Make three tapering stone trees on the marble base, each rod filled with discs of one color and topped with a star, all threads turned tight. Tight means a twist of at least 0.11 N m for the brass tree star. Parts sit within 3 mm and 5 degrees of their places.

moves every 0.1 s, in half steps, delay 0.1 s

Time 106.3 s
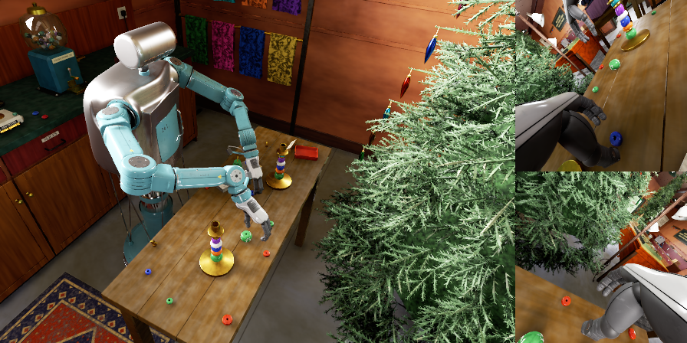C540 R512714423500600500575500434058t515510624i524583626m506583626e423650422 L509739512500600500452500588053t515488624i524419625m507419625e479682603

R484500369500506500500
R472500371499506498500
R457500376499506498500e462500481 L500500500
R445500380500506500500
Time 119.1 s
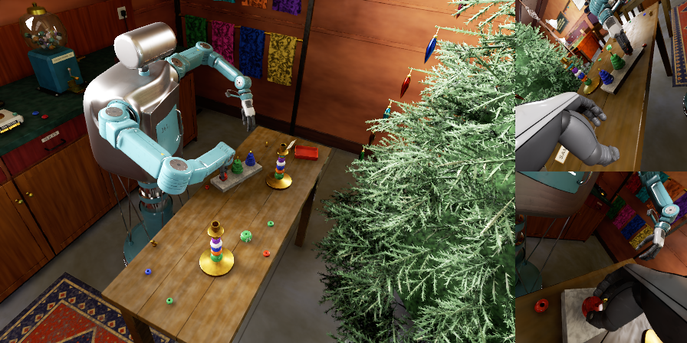C540 R474735527500600500502500600025t516526625i524566625m506566626e444667442 L499724613500600500455500589050t515486625i524421625m506421625e436655676

R500502500
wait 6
Rt500504499i500499500m500498499
R500500500t499500500i500499500m500499500
Rt500499500i500501500m500501500
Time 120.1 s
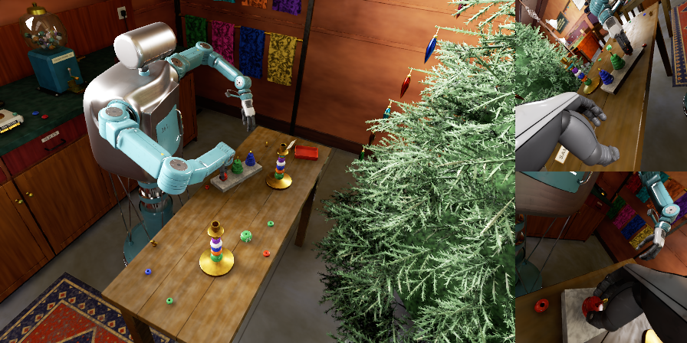C540 R474735527500600500502500600026t515525625i524566625m506566626e444667442 L499724613500600500455500589050t515486625i524421625m506421625e436655676

Rt500498500i500502500m500502500
R500498500t500498500i500503500m500503500
R500494500t500497500i500503500m500503500
R500486500t500493500i500508500m500509500
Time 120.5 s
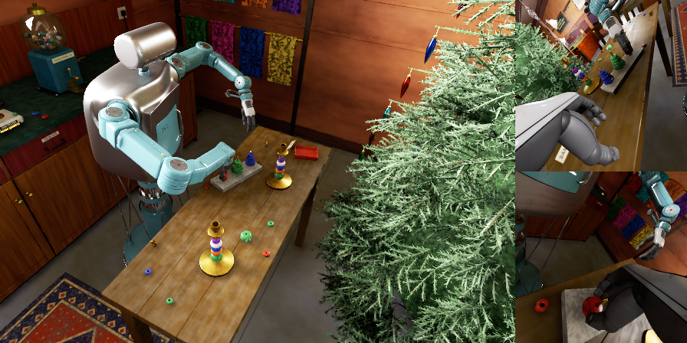C540 R474734527500600500502500600032t515522625i524569625m506569626e444667442 L499724613500600500455500589050t515486625i524421625m506421625e436655676

R500474500t500489500i500513500m500513500
R502452499500502500500i500510500
R509438491500506500500
R533454463500524500500e486466476
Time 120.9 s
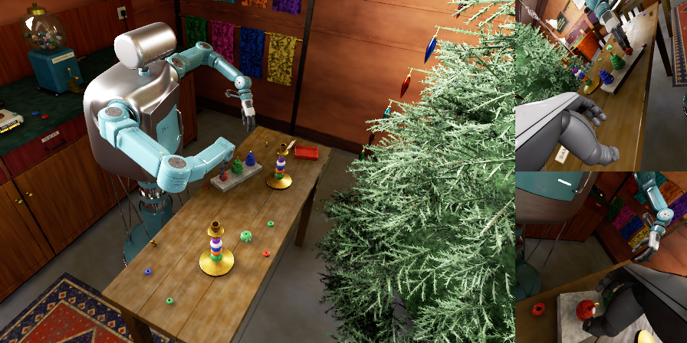C540 R476724525501600500506500600054t515512625i524580625m506582626e444662440 L499724614500600500455500589050t515486625i524421625m506421625e436655676

R558482436501540502500e474476466
R574506419500550500500i499501500
R576516415500554500500
R576520415500554500500
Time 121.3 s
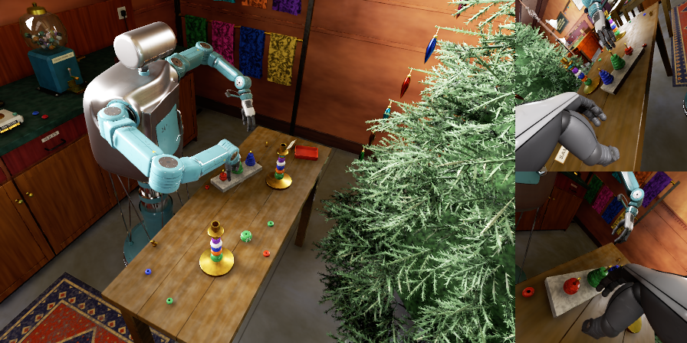C540 R491725509500600500542500591055t515512625i523581625m506582626e438659434 L499724613500600500455500589050t515486625i524421625m506421625e436655676

R576520415500554500500
R576520415499554498500e491500491
R576520415499554498500e496498496
R576520415499554498500e504502503
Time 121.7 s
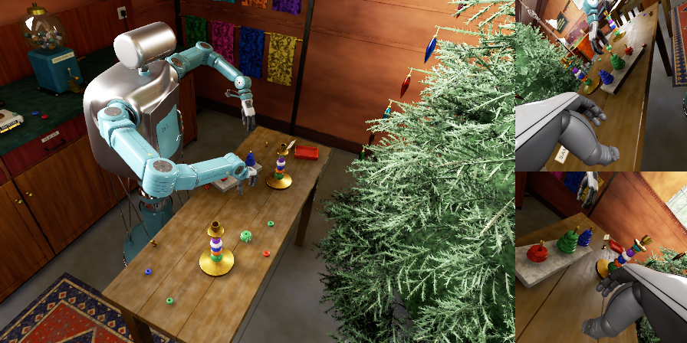C540 R505729493500600500570500571055t515512625i523581625m506582626e436660432 L499724613500600500455500589050t515486625i524421625m506421625e436655676

R576522415500554500500e509506509
R576520418500554500500
R573520422499552498500
R563524433499544498500
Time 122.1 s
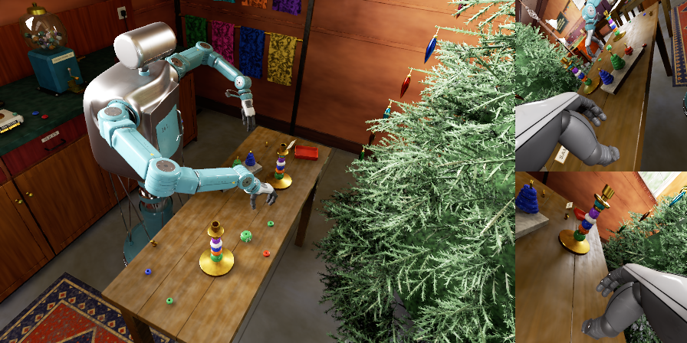C540 R523734473500600500594500535055t515512625i523581625m506582626e438662434 L499724613500600500455500589050t515486625i524421625m506421625e436655676

R549526447499534498500
R530526470497520499500
R511522490
R502514499
